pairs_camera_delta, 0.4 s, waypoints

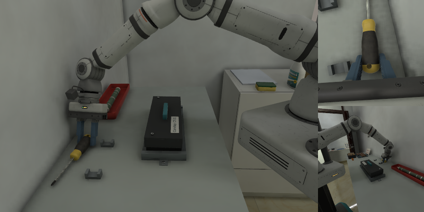R -228 111 729, -6 100 1, -98 -6 19, 33. Base. Camera 422, -2 -90 -43

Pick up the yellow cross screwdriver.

position x=+2 y=-16 z=-8 rotation rx=+3.5 ry=+0.2 rz=-0.6 grip=-33
